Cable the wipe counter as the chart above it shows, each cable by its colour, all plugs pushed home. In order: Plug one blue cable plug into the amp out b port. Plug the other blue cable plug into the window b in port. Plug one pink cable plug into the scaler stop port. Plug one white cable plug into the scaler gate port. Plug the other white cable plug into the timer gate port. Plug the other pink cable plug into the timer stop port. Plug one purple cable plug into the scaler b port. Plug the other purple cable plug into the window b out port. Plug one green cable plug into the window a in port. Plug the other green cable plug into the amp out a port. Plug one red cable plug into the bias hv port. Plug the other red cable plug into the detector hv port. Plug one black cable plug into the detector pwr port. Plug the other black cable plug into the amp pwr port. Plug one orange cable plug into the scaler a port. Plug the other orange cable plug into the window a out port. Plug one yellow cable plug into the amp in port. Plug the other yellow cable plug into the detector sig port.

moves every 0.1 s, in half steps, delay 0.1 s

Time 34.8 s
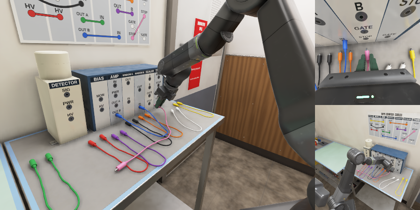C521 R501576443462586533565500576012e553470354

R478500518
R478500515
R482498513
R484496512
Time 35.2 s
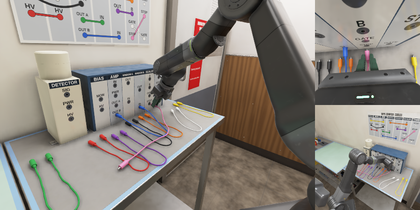C521 R496576447462586533565500576012e550473356

R486498512501500502500
R484498512504500503500
R482498513
R484498512504500503500
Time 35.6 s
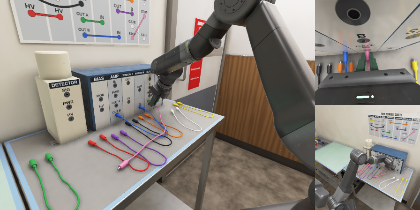C521 R493576449462586533566500576012e548475358

R486498512
R487498509
R495498503502500504500
R503498496501500502500
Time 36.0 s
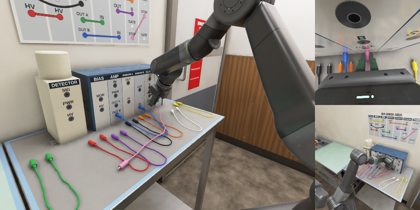C521 R493576449462587533566500576012e548476358

R504498494
hold
hold
R502498495500498500516
hold
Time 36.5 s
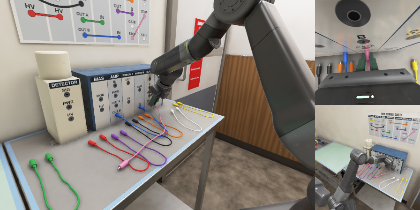C521 R493576449462586533566500575012e548475358

hold
hold
R503496496
R510486493
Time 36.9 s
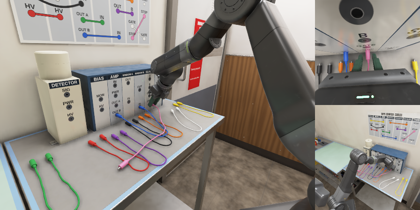C521 R493576448462586533565500576028e548475358

R519468488500504500500
R531454487500512500500
R542450490500524500500
R547462495500530500500
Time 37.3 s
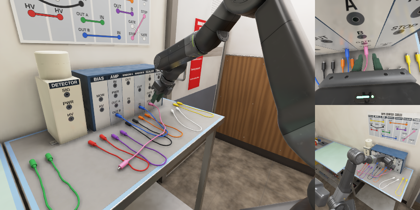C521 R498569446464586536570500571028e552471354

R546476497499532498500
R543486501499534498500
R543490501500534500500
R542492499500534500500
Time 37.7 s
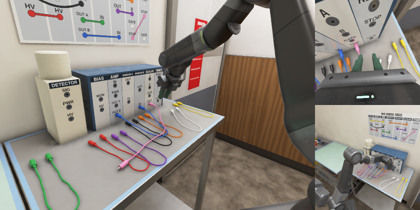C521 R508564446474587543586500552028e556467349

R542494499500534500500
R542496499500532500500
R540496500500530500500
R530498501502522499500
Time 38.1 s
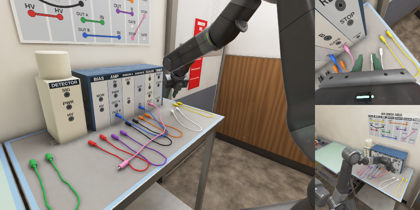C521 R517563447485587548596500529028e558465347

R517500498502514499500
R508498498500508500500
R505498497
hold
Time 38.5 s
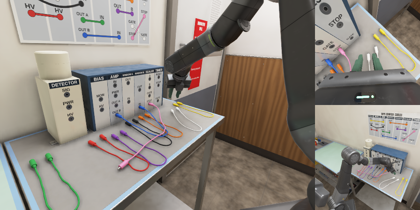C521 R521563447490587549598500519028e558464346

hold
hold
R502522499500502500500
R502548499
R502568499
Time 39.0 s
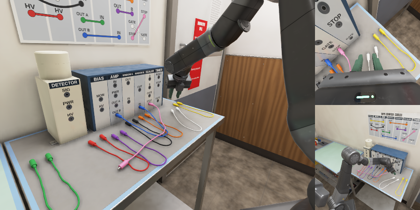C521 R521565447491587549598500519028e558465347

R501574497
R501568497
R501552497
R501528497
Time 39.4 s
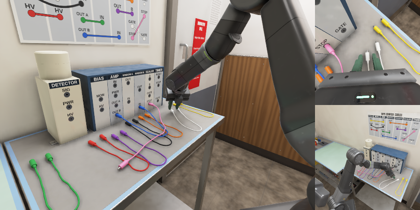C521 R521580447491587549598500518028e554470354

R500508500
R502502499
hold
hold
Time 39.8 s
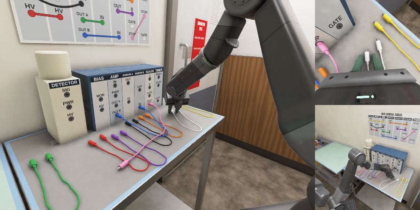C521 R521585447491587549598500518028e552472356

R501500497500500500472
hold
hold
hold
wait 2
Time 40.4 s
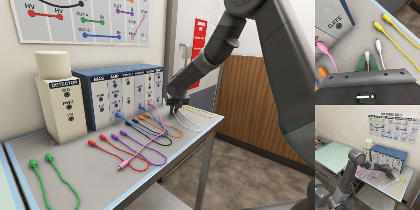C521 R521585447491587549598500518012e553472356

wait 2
R499476498
R495450498500496500500
R487422495500488500500
R476412492500478500500
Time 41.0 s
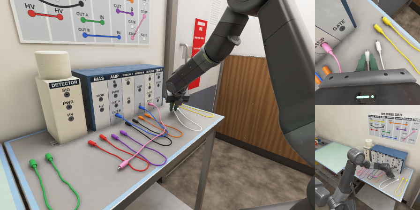C521 R521579447490587549598500520012e554470353

R469426491500470500500
R464452491500466500500
R462474492500464500500
R463486489500464500500
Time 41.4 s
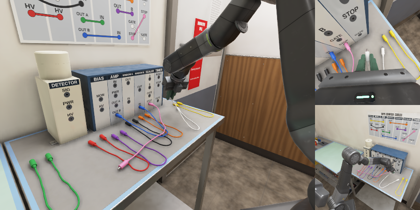C521 R514564445480587546592500540012e557465347

R463496489500466500500
R464504491500466500500
R464508491500466500500
R469508491500470500500
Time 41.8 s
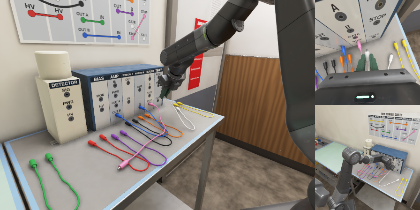C521 R506563444469587539578500562012e557465347

R481506494500478500500
R491502495501488502500
R496500497
R499498498500498500500
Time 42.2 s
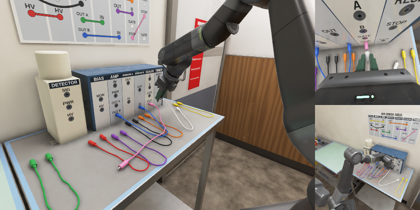C521 R501565443463586534566500575012e556467349

R499498498
hold
hold
R488498508
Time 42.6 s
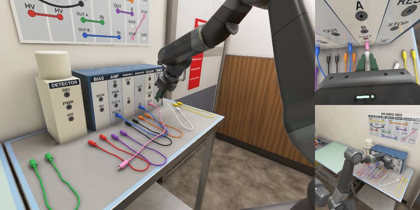C521 R501565443462587533566500575012e555467350

R478498518
R476500519
R479500517
R482498513
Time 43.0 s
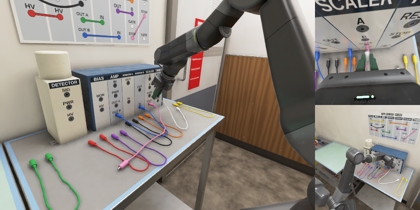C521 R496565446463587533566500575012e553469352

R484498512501498502500
R484496512
R484498512502500504500
R482498513
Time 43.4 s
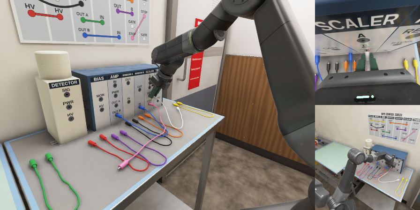C521 R494565449462587532565500576012e551472355

R481498516504500504500
R484498512
R488498508
R496498502504500503500
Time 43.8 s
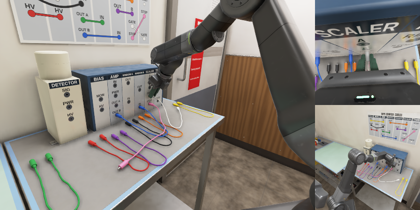C521 R493565450462587532565501576012e550473356

R504498496502500499500
R505498493
hold
hold
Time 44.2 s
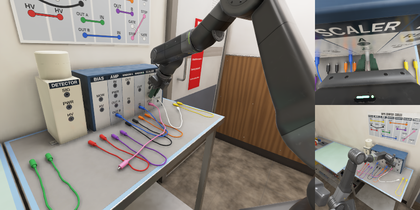C521 R493565450462586533565500576012e550472355

R504498494498500501516
hold
R504498496499500498500
hold
hold
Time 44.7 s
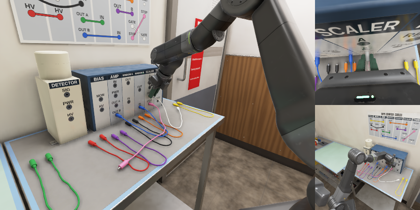C521 R493565449462586533566500576012e550472355

hold
R508490494
R519474488500502500500
R538466492500510500500
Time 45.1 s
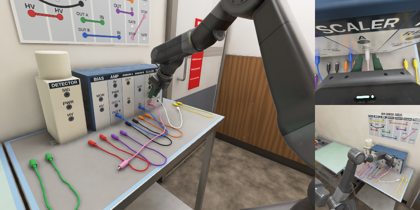C521 R494564449463587533565500576028e551471354

R560472504500522500500
R573484513500532500500
R574492519500534500500
R572498520500534500500
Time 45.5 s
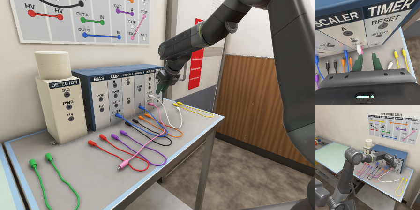C521 R505559449468587538576500565028e557467350

R572504520500534500500
R571512521502534499500
R566518521502532499500
R554518514500526500500
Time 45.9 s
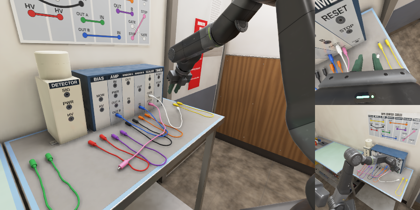C521 R521560454478587545590500543028e561466350

R532510506500516500500
R517504503500508500500
R507502501
R502502499
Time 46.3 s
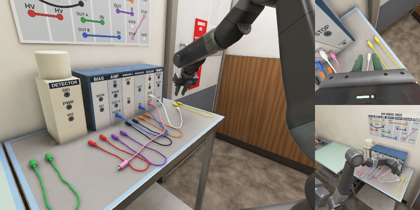C521 R530563457485587547595501530028e562466352

R502500499502502499500
hold
R499498498500500500500
hold
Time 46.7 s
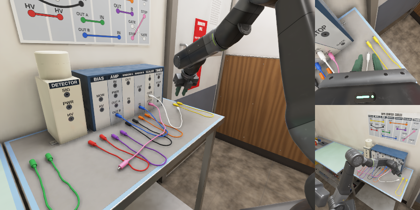C521 R530563457485586548596500529028e562466352

hold
R501518497500508500500
R501540497500516500500
R501566497499520498500
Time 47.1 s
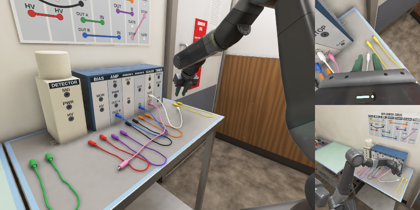C521 R530565457486587548596500527028e561467353

R502578499500518500500
R502572499500512500500
R501552497
R501530497
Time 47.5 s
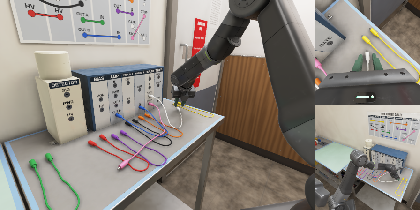C521 R530580457493587549599500514028e557472359

R501510497
R501502497
hold
R502500499500500500472
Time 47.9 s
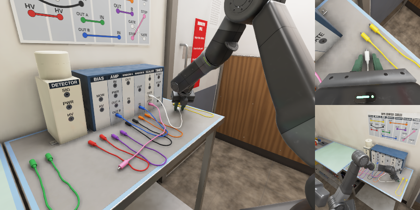C521 R530585457493587549599500514028e555474361

hold
hold
hold
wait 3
R499500498
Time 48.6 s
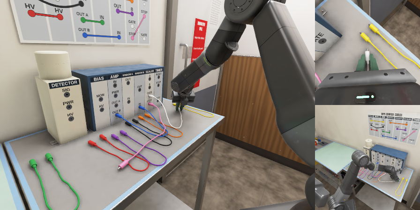C521 R530584457493587549599500514012e556474361

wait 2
R496476497500496500500
R492456497500492500500
R483458497500482500500
R474472497500470500500
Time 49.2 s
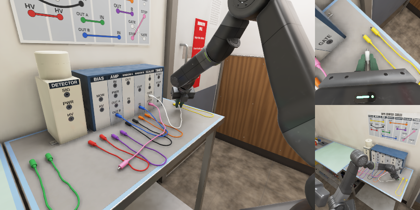C521 R529579457491587549598500519012e557472359

R469484495500466500500
R471490495501466502500
R471496495501464502500
R471498496500464500500
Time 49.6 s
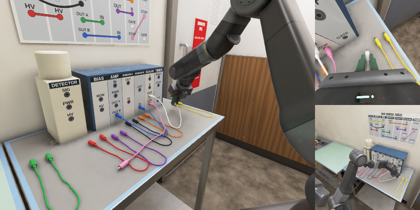C521 R522576456478587545590500543012e557471358

R471498496500466500500
R471500495500466500500
R472500494500466500500
R475500495500470500500
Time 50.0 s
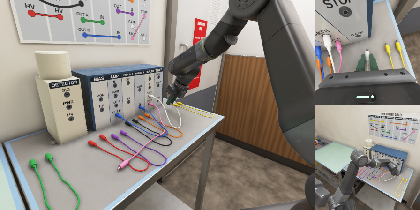C521 R516576455468587538576500565012e557472359

R483498497498480501500
R492498497500488500500
R496498497500494500500
hold
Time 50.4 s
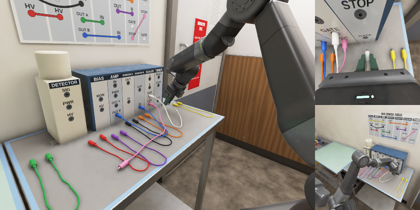C521 R513576455463587533566500575012e557474361

hold
hold
R499500498
hold
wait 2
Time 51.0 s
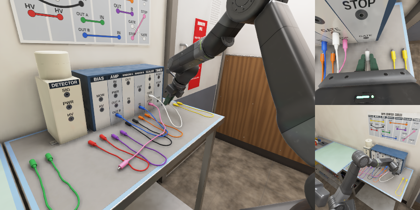C521 R512576455463587532566500575012e557474362

R488498508500498500500
R478498518
R475498521
R479496517
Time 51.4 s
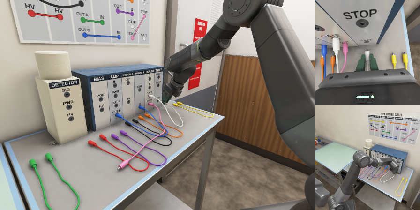C521 R509576458462587532565500576012e556476363

R482498513
R484498512503500501500
R486498512
R484498512504500503500
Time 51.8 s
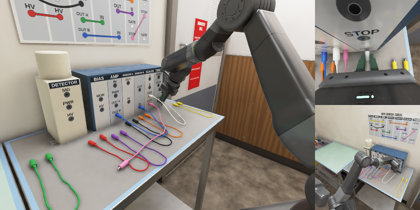C521 R505576461463587532565500576012e553478365

R482498513
R482498513504500504500
R487498511
R488498508
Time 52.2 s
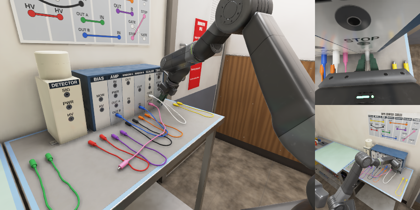C521 R504576462462587532565500576012e552480367

R496498502503500501500
R504498496500500500500
R505498493
hold
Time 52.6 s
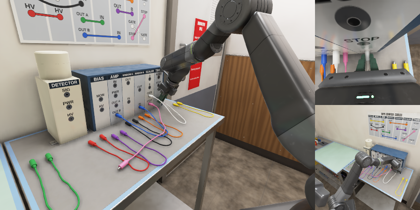C521 R504576462462587532565500576012e552480366

hold
R504498494499500498515
hold
hold
hold
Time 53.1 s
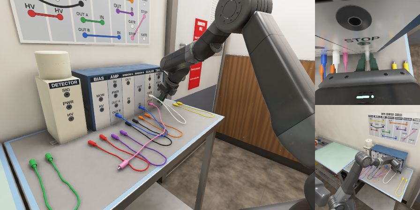C521 R504576462463587533565500576012e552479366

hold
hold
R505486493
R513464482
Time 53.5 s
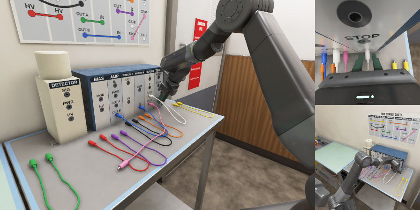C521 R505576462463587532565500576027e553479366

R513440467501492502500
R502420450501482502500
R492418435500474500500
R483426426500470500500
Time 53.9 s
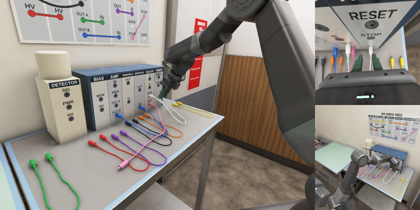C521 R506564455460587530560500580027e557472358

R480448419500466500500
R480470414499464498500
R479488412497462499500
R479500412498462501500
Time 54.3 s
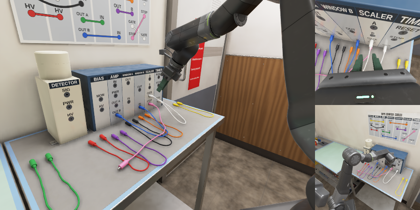C521 R502553438455587519538499592027e561464347

R479506412500462500500
R478510410500462500500
R479514412498462501500
R481518411498462501500
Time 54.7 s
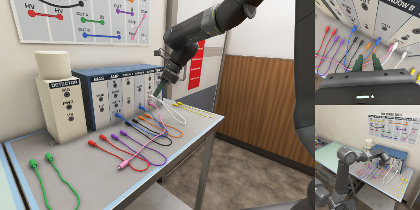C521 R497554418451587505510499600027e562460340

R479518412500462500500
R479520412500462500500
R479522412498462501500
R481522411498462501500
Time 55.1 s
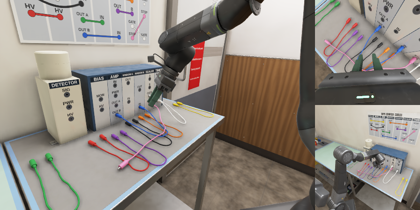C521 R492558399451587491480500598027e561459335

R479522412500462500500
R481524411500462500500
R481524411500462500500
R479524412500464500500
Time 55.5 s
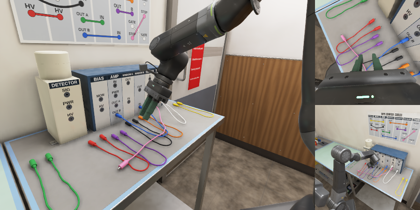C521 R487564380456587477453500588027e558459331

R479522412498464501500
R479522412498462501500
R480522414500462500500
R482522418500464500500
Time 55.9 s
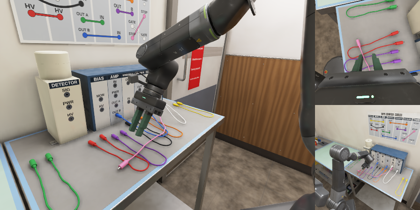C521 R482569361464587465430500571027e553459328

R488518435500472500500
R492510462500484500500
R497502481
R501500493498498501500
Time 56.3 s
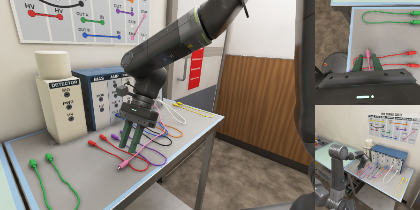C521 R479573347473587459416500555027e548460325

R502500495500498500500
R501498497500498500500
R501498497
hold
